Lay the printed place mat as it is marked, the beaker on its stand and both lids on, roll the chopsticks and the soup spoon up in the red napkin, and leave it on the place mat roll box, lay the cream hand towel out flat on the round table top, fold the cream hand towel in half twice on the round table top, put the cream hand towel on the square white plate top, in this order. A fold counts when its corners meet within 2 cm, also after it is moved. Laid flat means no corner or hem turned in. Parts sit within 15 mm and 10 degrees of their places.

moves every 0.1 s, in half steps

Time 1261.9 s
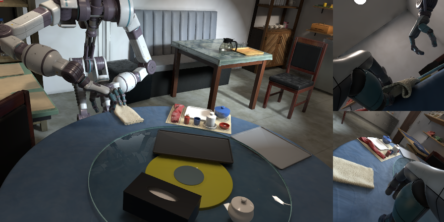C526 R431665591514599502598486515049t521523653i530593655m505593655e295592620 L445692664548546425475589538001t520453652i531431654m506432654e475671810

L502494499t503492498i499506498m500502499
L502494496t502502500i499498499m500496500
L502494496t502503501i499498500m500497500
L502494496t502506501i499494500m500494500
L502494499i500497500m500497500
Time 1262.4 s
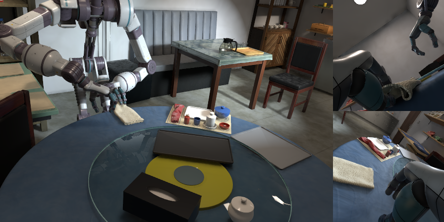C526 R431665591514599502598486515049t521523653i530593655m505593655e295592620 L445690664548546425475589538011t521458653i530426655m506427654e476671809

L502494499t501507500i500494500m500495500
L502494499t501502500i500499500m500499500
L501496497t500503500i500497500m500496500
L501500497t500501500i500499500m500498500
L501502497t500504500i500495500m500495500
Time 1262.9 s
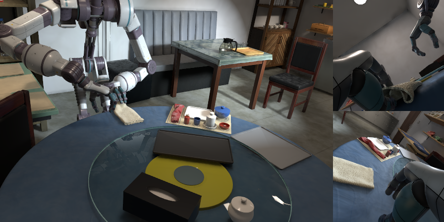C526 R431665591514599502598486515049t521523653i530593655m505593655e295592620 L446689663548546425475589538019t522462653i530422654m506422654e476671809

L501504497t500501500i500499500m500499500
L501504497t500504500i500496500m500496500
L502504499t500501500i500499500m500499500
L502504499t500504500i500495500m500495500
L502506499t500501500i500499500m500499500
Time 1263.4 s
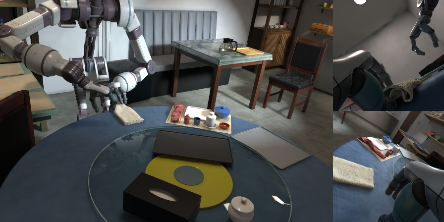C526 R431665591514599502598486515049t521523653i530593655m505593655e295592620 L446690663548546425475589538029t521467653i530417654m506417654e476671809

L499506498t500504500i500496500m500496500
L499506498t500501500i500499500m500499500
L500506500t500505500i500496500m500496500
L500506500t500507500i500494500m500493500
L500504500i500494500
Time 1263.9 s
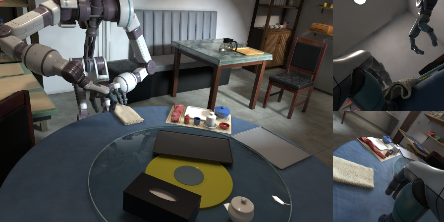C526 R431665591514599502598486515049t521523653i530593655m505593655e295592620 L446692663548546425475589538042t521473653i530411655m506411654e475671808

hold
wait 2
L496500498
L491500494
L487498492
L489498490
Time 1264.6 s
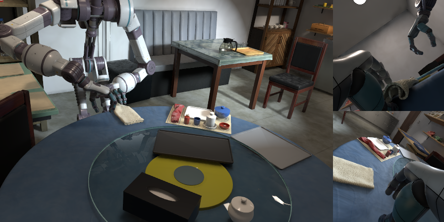C526 R431665591514599502598486515049t521523653i530593655m505593655e295592620 L445692662548546425475589538046t521475653i530409655m506408654e474672807

L489500490
L489500490
L488496493
L492494495
L492492495
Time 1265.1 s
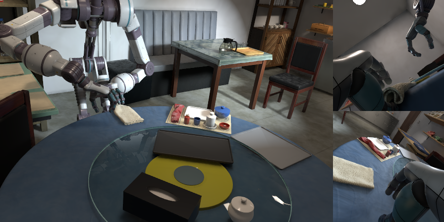C526 R431665591514599502598486515049t521523653i530593655m505593655e295592620 L442691660548546425475589538046t521475653i530409655m506408654e472673806

L494492494
L493492493
L494494494
L491496494e498504489
L490498492e497504488
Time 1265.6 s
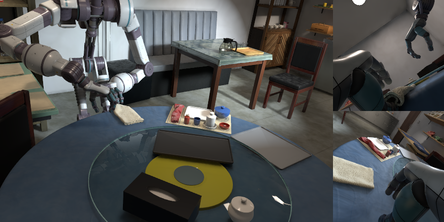C526 R431665591514599502598486515049t521523653i530593655m505593655e295592620 L440689658548546425475589538046t521475653i530409655m506408654e471674804

L490498492e492504488
L490498492e489504490
L488500493e490504492
L488500493e489506490
L490498492e491506489
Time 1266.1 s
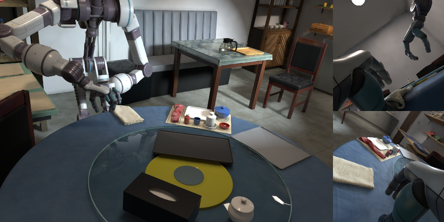C526 R431665591514599502598486515049t521523653i530593655m505593655e295592620 L437689656548546425475589538046t521475653i530409655m506408654e469675802

L490498492e491506489
L490498492e491504489
L488498493e490504492
L488498493e490504492
L488500493e490504492
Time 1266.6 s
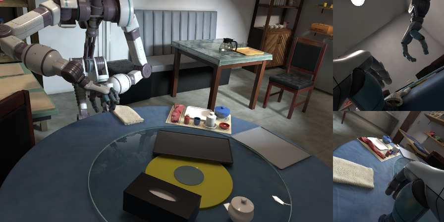C526 R431665591514599502598486515049t521523653i530593655m505593655e295592620 L435689654548546425475589538046t521475653i530409655m506408654e466677800

L488500493e491504489
L488500493
L490500492
L491500494
L492504495
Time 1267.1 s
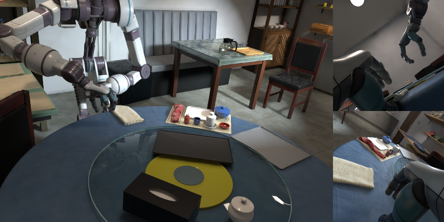C526 R431665591514599502598486515049t521523653i530593655m505593655e295592620 L432689652548545425475589538046t521475653i530409655m506408654e464677798

L494508499
L497510499
L497512499
L497512499
L497512499
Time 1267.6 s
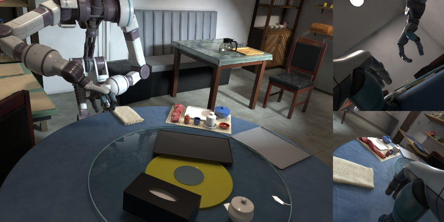C526 R431665591514599502598486515049t521523653i530593655m505593655e295592620 L431691652548545425475589538046t521475653i530409655m506408654e463678797

hold
hold
hold
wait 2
R498500504500502500500t500501500i500498500 L500502500t500501500i500499500
R494498509500508500500m500499500 L501504502t500504500i500496500m500496500
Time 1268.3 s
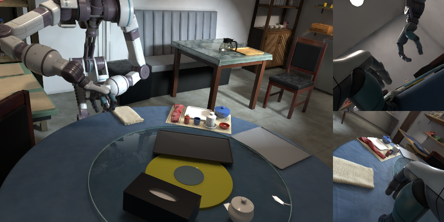C526 R431665591514599502598486514048t521523653i530593655m505593655e295592621 L431692652548546425475589538046t521475653i530409655m506408654e463678797

R488498515500516500500e477480505 L502508503
R484498520500524500500t500501500 L503510505t500501500i500499500m500499500
R481496522501528502500 L504510507t500502500i500498500m500498500
R480498525501530502500 L507508507500502500500
R480496525501530502500 L513506508499504503500
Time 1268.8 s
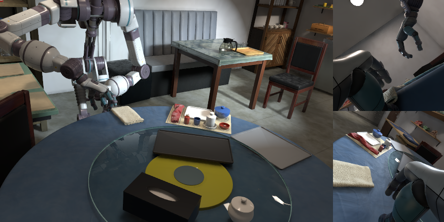C526 R427664596513599500599487494046t522525653i530591655m505592655e288587623 L432694653548546425475589538054t521479653i530404655m506404654e464677798

R481496526501530502500 L519502511499506503500
R481496526501530502500 L523502514501508504500
R483496525499530503500 L523500514499508506500
R482496524499532503500 L525502512499508506500
R482496524500532500500 L523500514499508506500
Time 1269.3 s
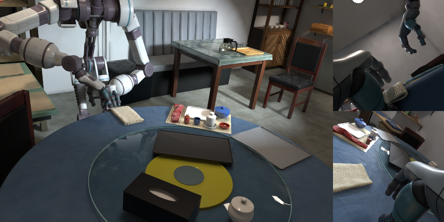C526 R422663602511599497594489468046t522525653i530591655m505592655e281588626 L437695656541547422474588539055t521480653i530404655m506403654e472674803

R480498525500530500500e480510513 L525500512499510503500
R480496525501530502500 L523500514498510504500
R481496526499530503500 L525502512499510506500
R483496525499530503500 L523500514499508506500e539476513
R483500525499526498500 L523502514499508506500
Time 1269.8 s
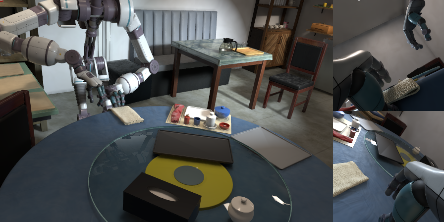C526 R417663608509599494582489444046t522525653i530591655m505592655e277591629 L443695659533548418473587541055t521480653i530404655m506403654e482669807

R484502527499522496500 L523502514499508506500
R482508531497516492500 L525502512501508504500
R483508533495510489500 L521498510499508503500t501497500i500502500m500501500
R483514533493506486500 L517496508499506503500t501496500i500505500m500505500
R486514533493504486500 L510494505
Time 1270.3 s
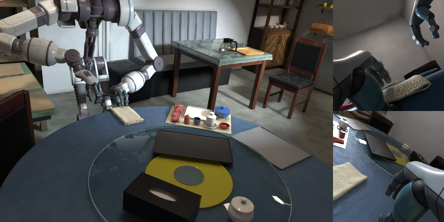C526 R413664615516598490573481434046t522525653i530591655m505592655e271595635 L448695662525549416473587542052t521478653i530406655m506405654e490663810

R486514533493504486500 L507490503498502501500i500501500m500500501
R486512533493506486500 L503490501t500492499i500504500m500501500
R487514535495506484500 L503488501500500500500t500499500i500501500
R486514533495504484500 L501488502t500496499i500504499m500503499
R483514533495504484500e476510525 L500490500t500503500i500499500m500501500
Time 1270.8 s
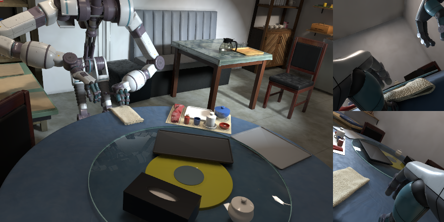C526 R410667624528595484567468433046t522525653i530591655m505592655e264600642 L449692663524548416473587542043t522473653i530411654m506408654e492662811

R483514533493506486500e478512524 L500490500
R487514535492506484500e480516525
R486512533492506484500 L503494501i500499500
R486514533495504484500
R486514533495504484500
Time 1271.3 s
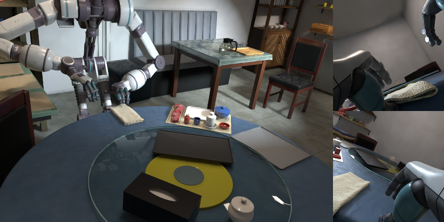C526 R407670631539589477559457432046t522525653i530591655m505592655e259603648 L449691663524548416473587542045t522475653i530409654m506409654e492662812

R486514533493504486500
R486514533493506486500
R486514533495506484500
R487514532495506484500
R491510520
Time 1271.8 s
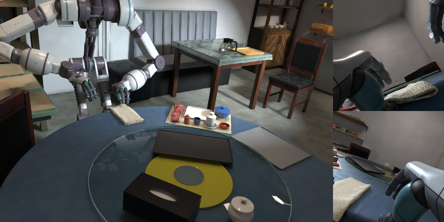C526 R404673640550581470549445432046t522525653i530591655m505592655e255609655 L449691663524548416473587542046t522475653i530409654m506409654e492662812

hold
hold
hold
hold
R497506514498500494500
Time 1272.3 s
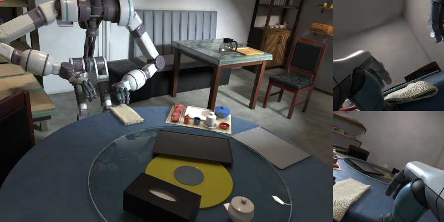C526 R403674641551580469548444432046t522525653i530591655m505592655e255609655 L449691663524548416473587542046t522475653i530409654m506409654e492662812

R494512523495502489500
R498518525493500486500
R506518520491498487500
R513522516492496488500e510526505
R514520515493494490500
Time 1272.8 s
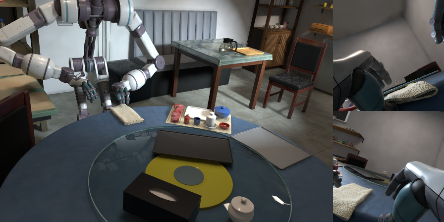C526 R404677646559573465542435436046t522525653i530591655m505592655e255615659 L449691663524548416473587542046t522475653i530409654m506409654e492662812

R514522515493494490500
R514520515494494487500
R514522515494494487500
R514520515492494488500
R514522515493494490500
